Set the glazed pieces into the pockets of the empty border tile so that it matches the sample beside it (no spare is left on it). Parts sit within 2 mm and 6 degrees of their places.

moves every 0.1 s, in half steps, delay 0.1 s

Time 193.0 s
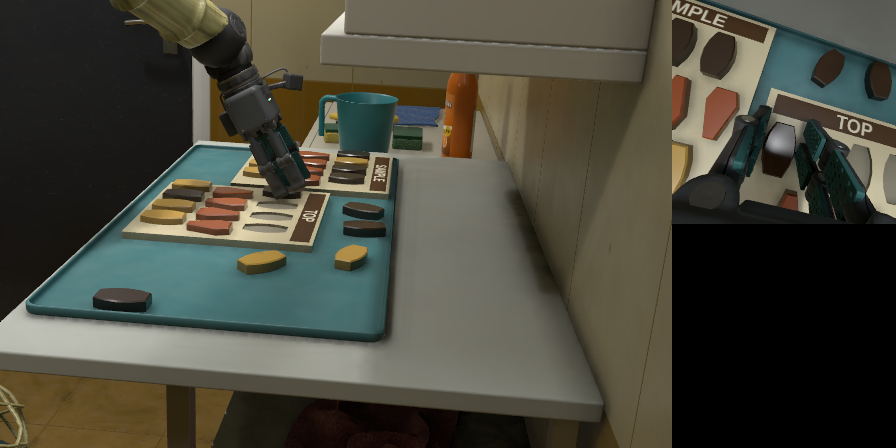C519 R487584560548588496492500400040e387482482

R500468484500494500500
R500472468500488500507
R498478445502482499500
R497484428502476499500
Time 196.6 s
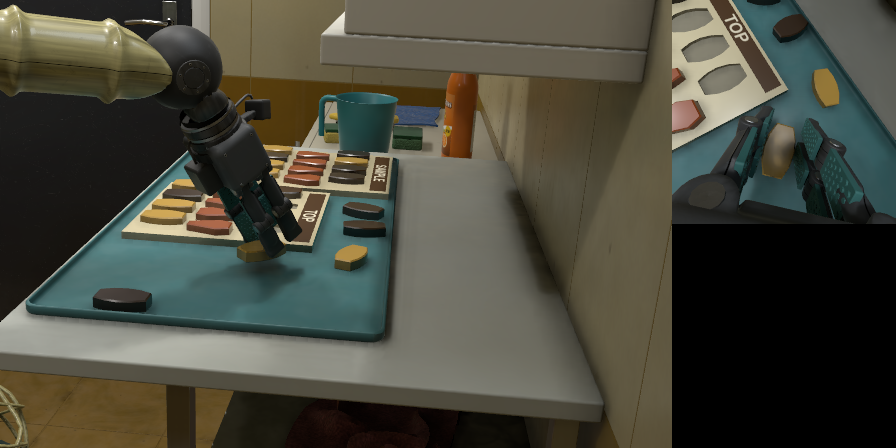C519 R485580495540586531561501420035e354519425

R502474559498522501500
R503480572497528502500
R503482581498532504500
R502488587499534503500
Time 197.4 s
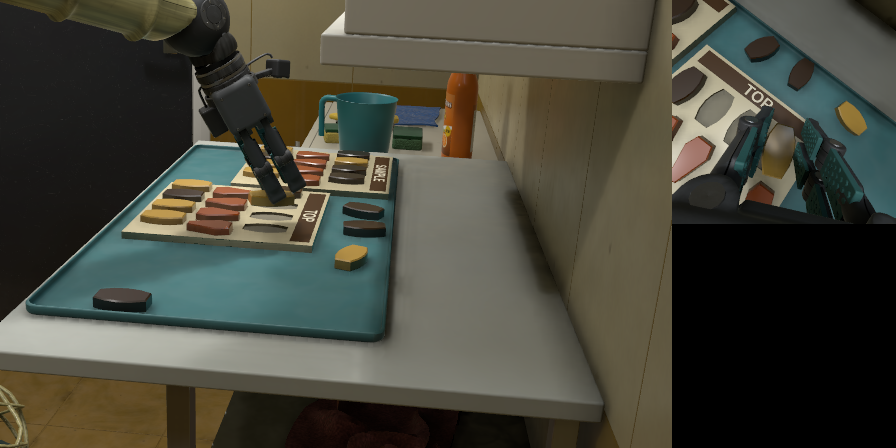C519 R486575528546588509519500402035e369493450

R503508584499534503500
R501512573499530503500
R500514560501524502500
R502516543501516502500
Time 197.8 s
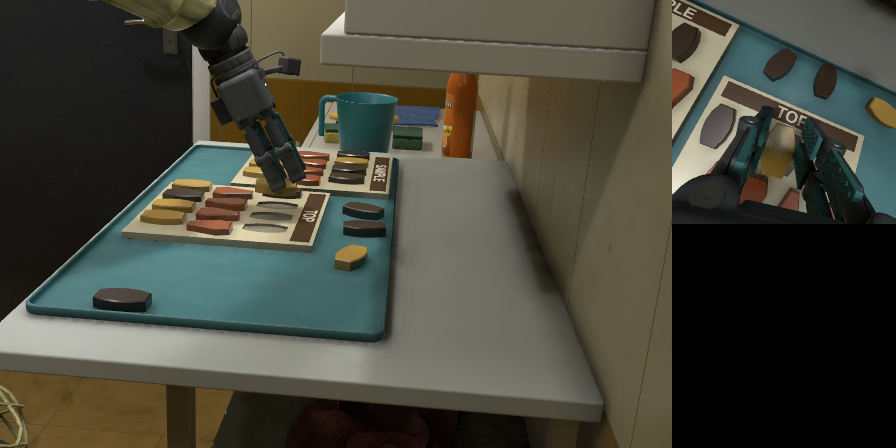C519 R487578544545589499497500400035e378484468

R502516527500510500500
R500516512500506500500
R498516504
R500510500
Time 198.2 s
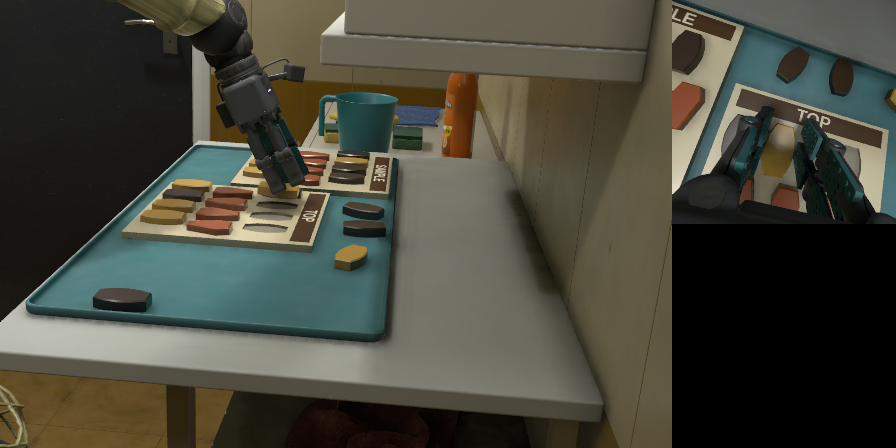C519 R487582548545589496492500400035e381483473

R500504500
hold
hold
hold
hold
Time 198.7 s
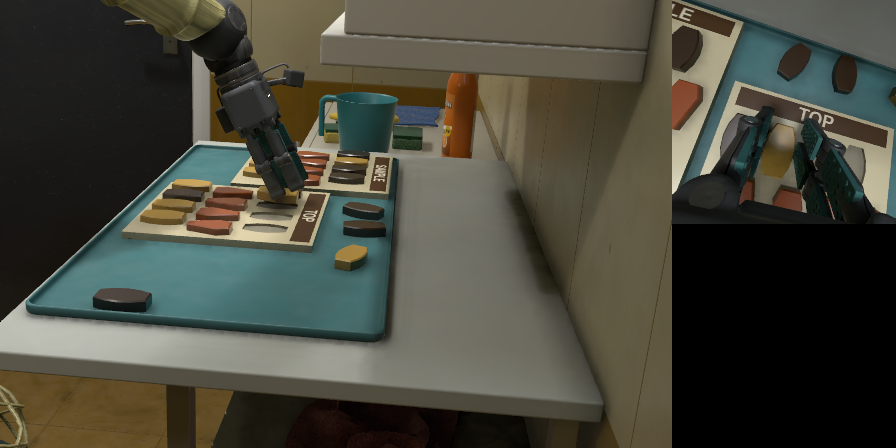C519 R487582548545589496492500400035e382483473

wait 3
R499502498500500504500
R500506496501500509500
R500508496502500511500
R499510498
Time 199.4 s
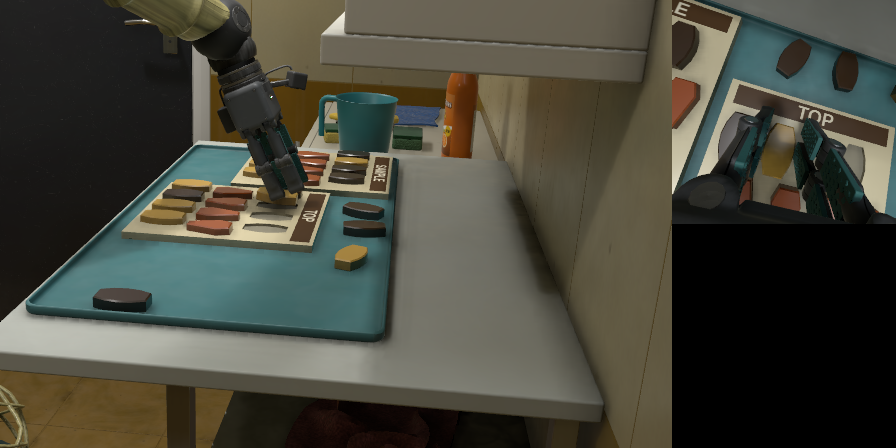C519 R487584547539592497492500400035e383485472

R501506502500500500500
R504502502500500496500
R504502500500500493500
R500502500500500488500
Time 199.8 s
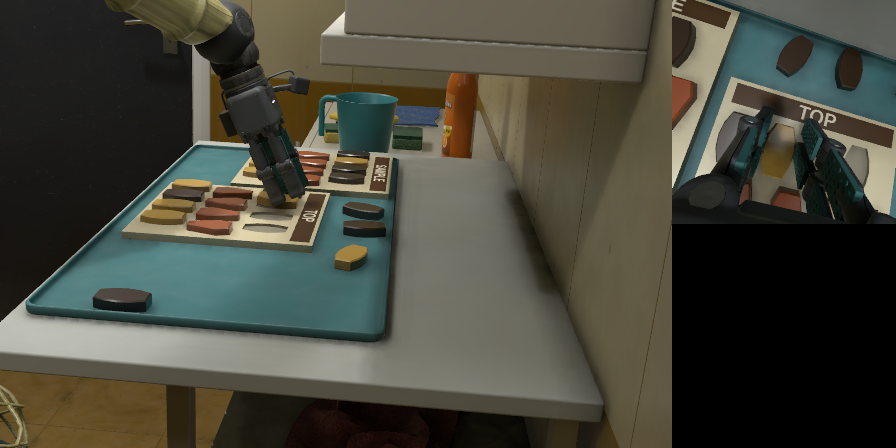C519 R487584547543590497492501400035e383485472

R497504499498500485500
R496506500497500488500
R497504499499500491500
hold
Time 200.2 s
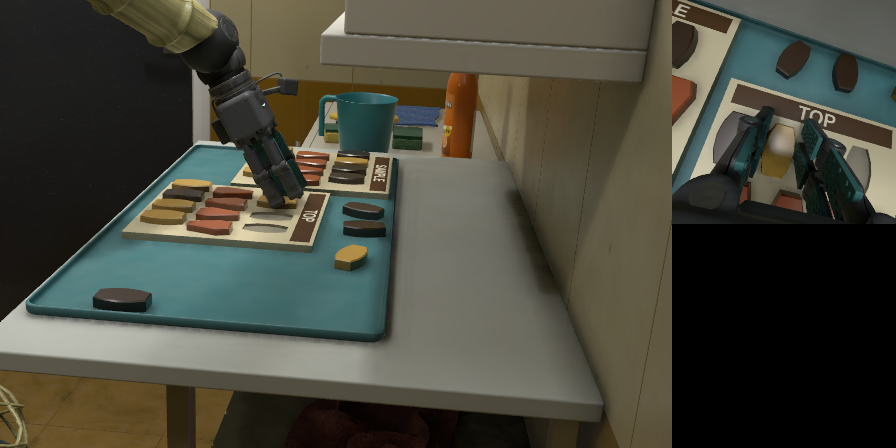C519 R487585547551586496492501400035e381483473

hold
R500502500498500501510
R500502500500500500505
hold
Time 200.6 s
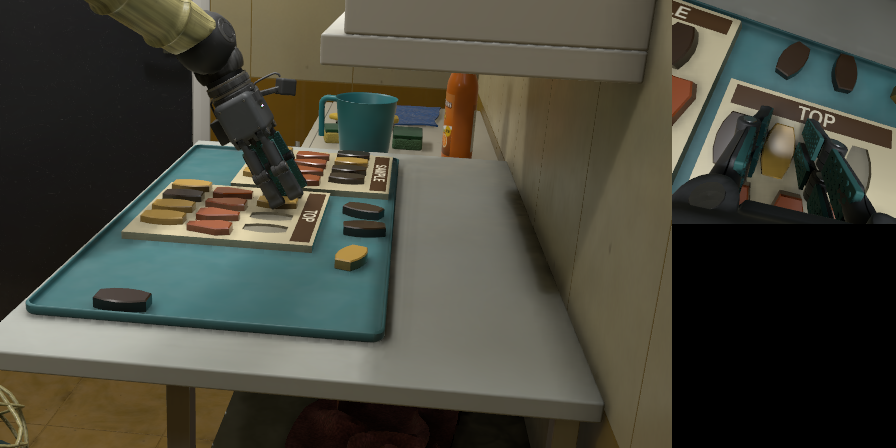C519 R487585547551586497492501400041e381483473

hold
R498496501
R498486501
R500474500
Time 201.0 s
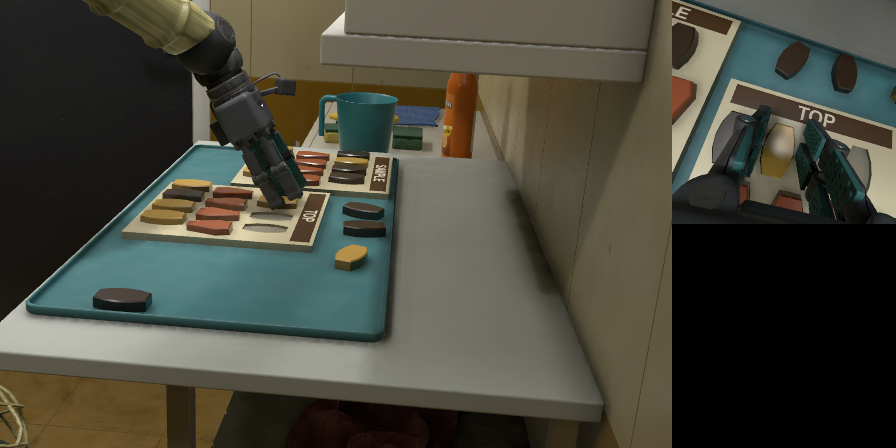C519 R486584547551586497492501400040e380483472

R509468499499502498500
R519470501498506497507
R534478503498512492500
R546486503497516488500
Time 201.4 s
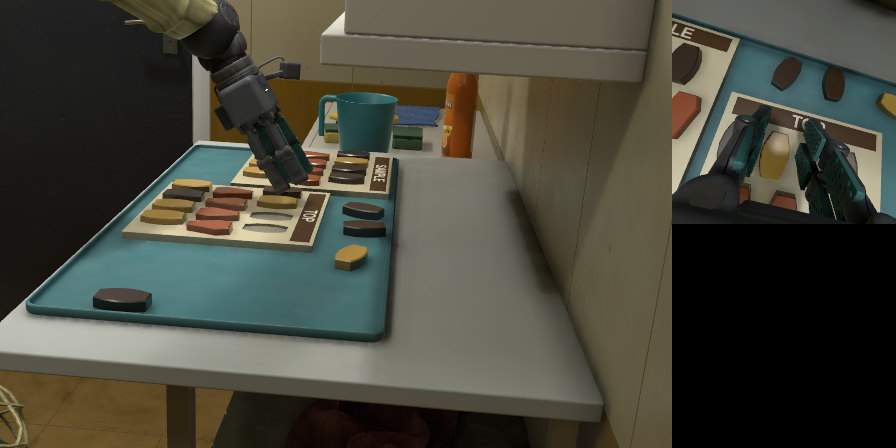C519 R492578547554584492486500401040e380480475

R556492505498520485500
R565496504497524483500
R569498504494524482500
R568502505493524483500
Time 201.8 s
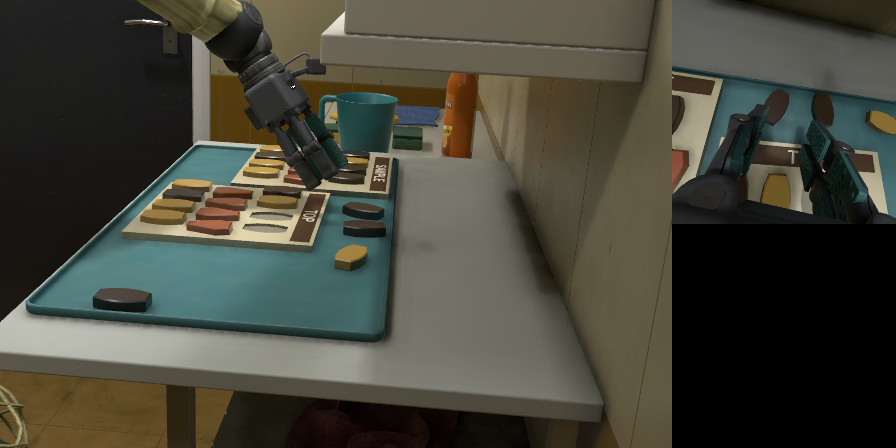C519 R506577547561577480469500405047e387479487

R558510504494522485500
R548514502495518487500
R533518501497512490500
R522518501499506494500
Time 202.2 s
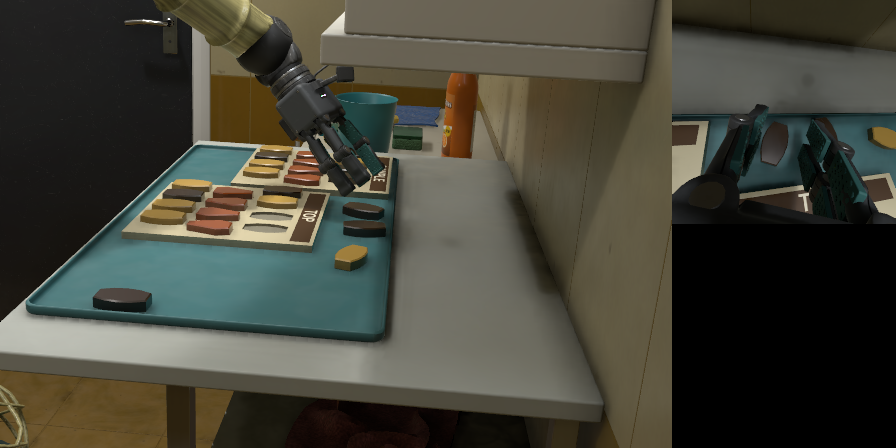C519 R515581547563572471458500409047e395482498

R510512501
R503504501499502498500
hold
hold
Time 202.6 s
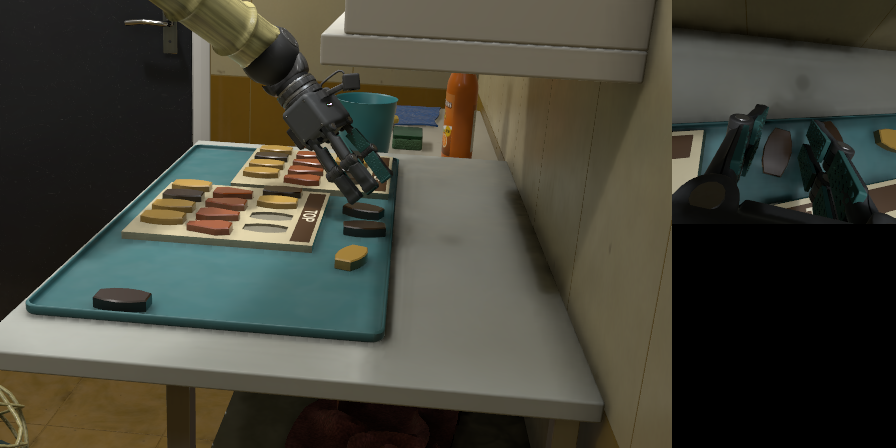C519 R516582548564571470457500410047e396483500

R499510498
R499520498
R500522500
R500516500
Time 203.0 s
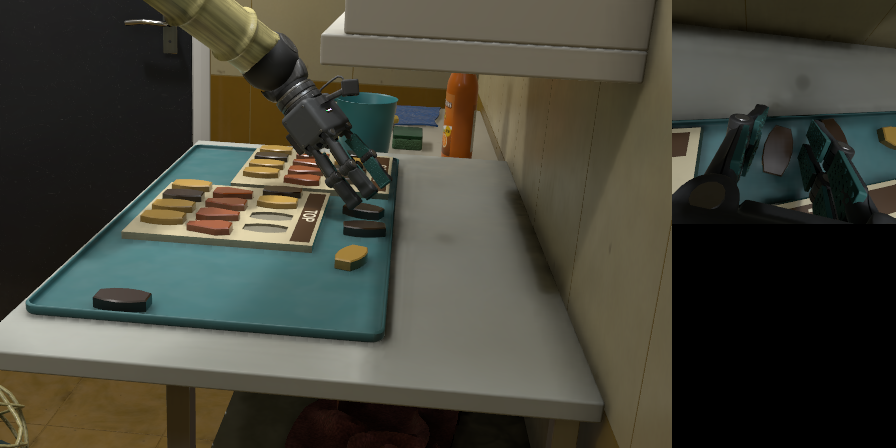C519 R516585547564571470457500410047e397484500

R500508500
hold
hold
R500498500500500500480
hold
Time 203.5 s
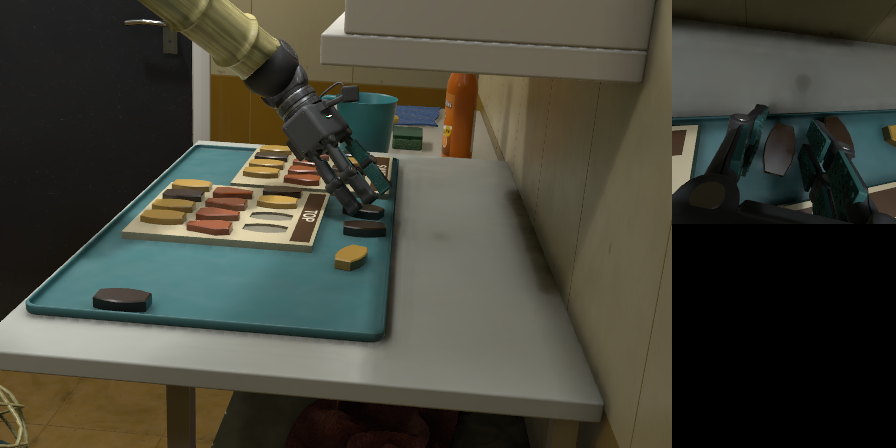C519 R516586547564571470457500410045e398484500

hold
hold
R500498500
R500486500
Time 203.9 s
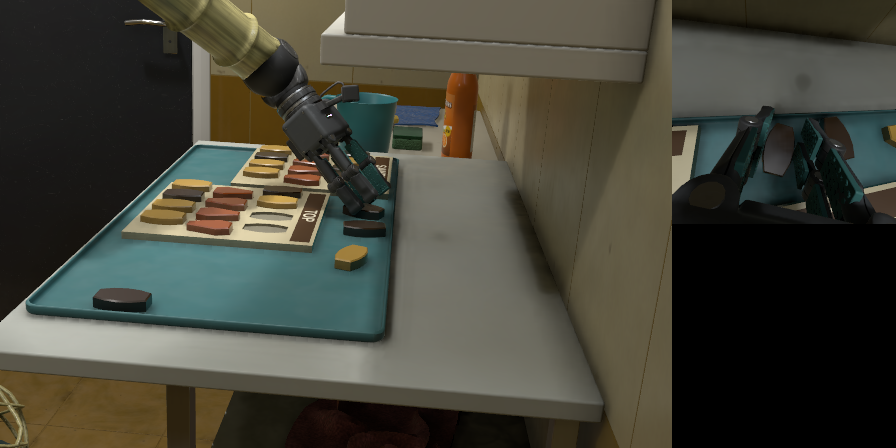C519 R516586547564571470457500410035e398484500

R497474499500500500490
R486466496500496500500
R472464491501492502500
R452468482502484503500
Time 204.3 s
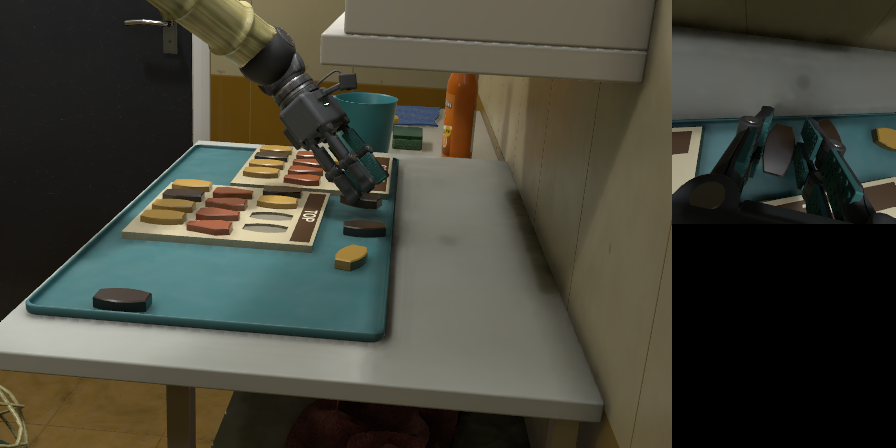C519 R513580546564571472460500408034e393481497

R433476472502478503500
R417484465503472505500
R406490462502470508500
R412502463501472506500
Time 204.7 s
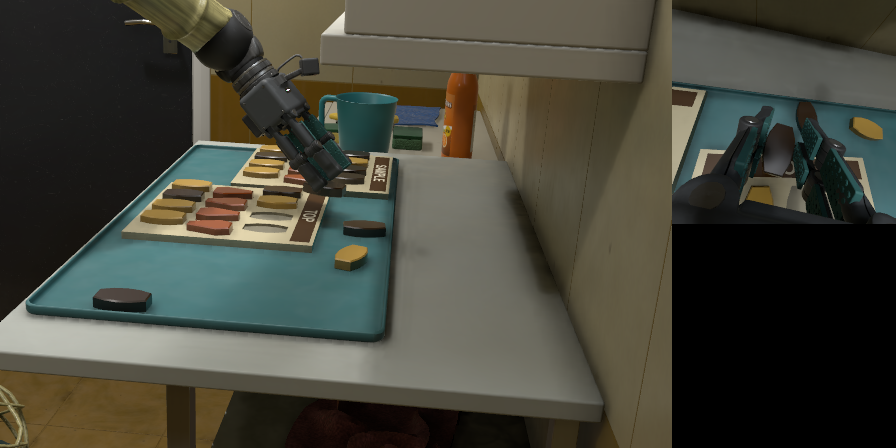C519 R494576538566574487480500402034e378476479

R425512470501476506500
R448520479500482504500
R468520489500488504500
R484520496
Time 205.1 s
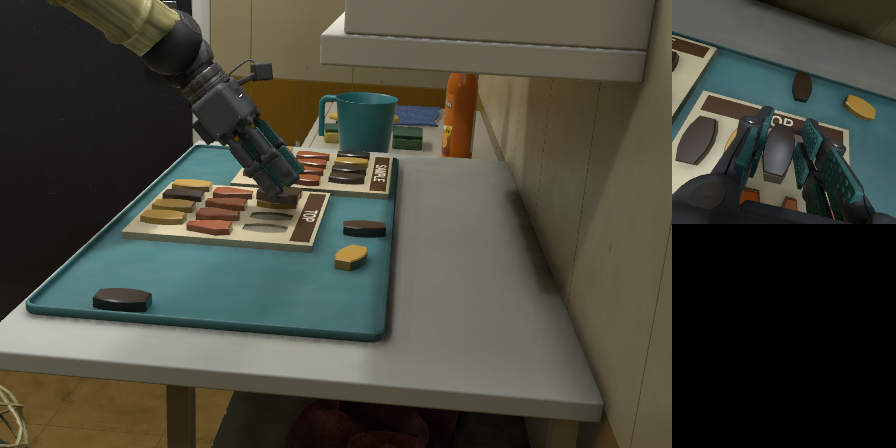C519 R484579535565575495492500400034e369477467

R495518499
hold
hold
hold
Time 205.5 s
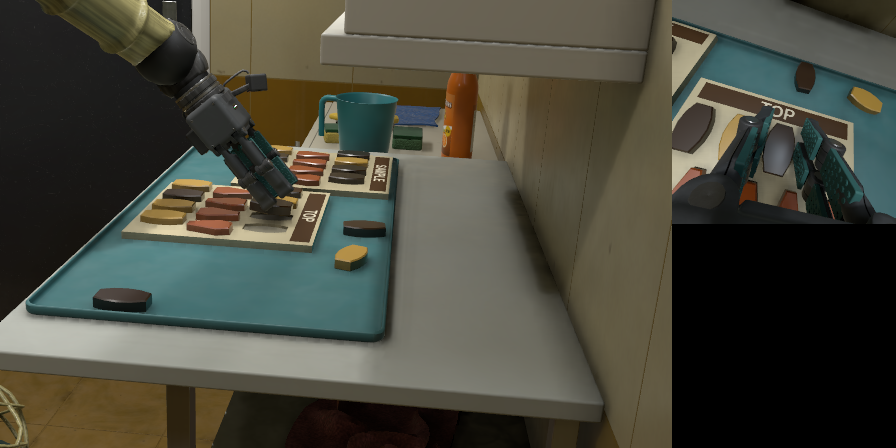C519 R483581534565576495492500400034e369478466

hold
R501500502
hold
R502500503
hold
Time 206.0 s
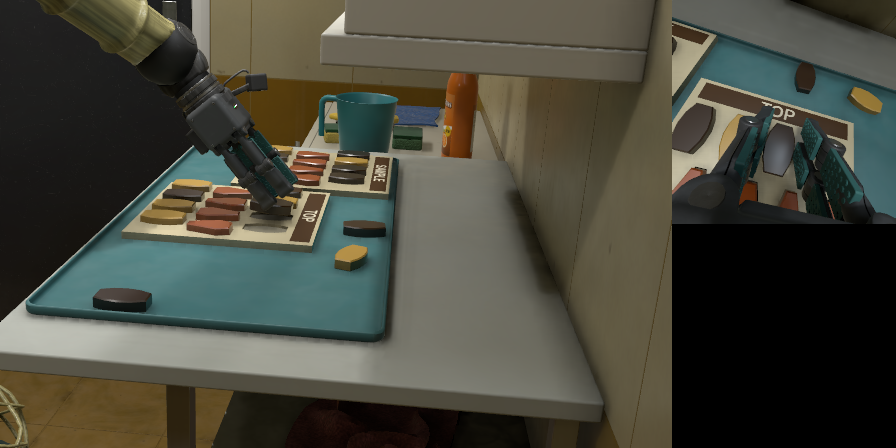C519 R484581534565576495492500400034e370478466

hold
hold
hold
R498502497500498504500
R497506495501498509500
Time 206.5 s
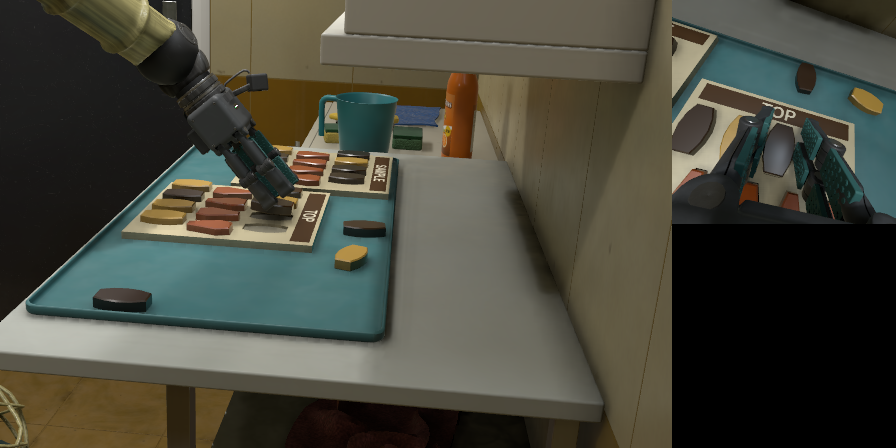C519 R484582535565576495492500400034e370478466

R498508497500500507500
R500508500499500503500
R504504502499500498500
R504502500500500496500
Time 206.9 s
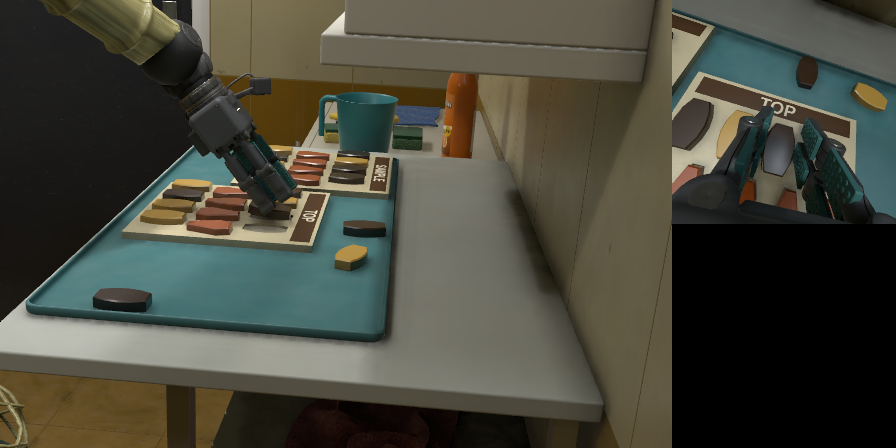C519 R484583534562578496493500400034e370479466

R500504500499500491500
R497506502499500487500e499500498
R494506501498500485500
R494504501500500488500
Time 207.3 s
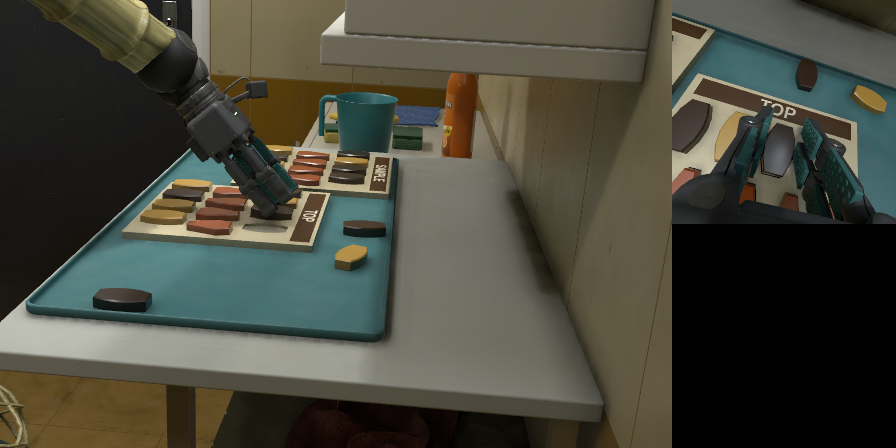C519 R483584534569572495493500400034e371479466

R497502499500500493500
hold
hold
R501502502498500501510
